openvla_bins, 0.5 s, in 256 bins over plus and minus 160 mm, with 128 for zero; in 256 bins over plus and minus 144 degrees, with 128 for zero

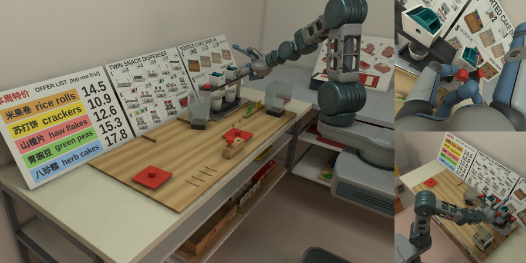R 204 -261 1469, -61 21 76, 70 -31 64, 24, tips 0 -19 157, 126 0 136, 0 25 159, 23 0 99. Base. Camera 607, 2 -89 -45

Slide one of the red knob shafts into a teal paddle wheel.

121 126 133 128 128 128 15 128 128 128 128 128 128 128 128 128 128 128 128 128 128 128
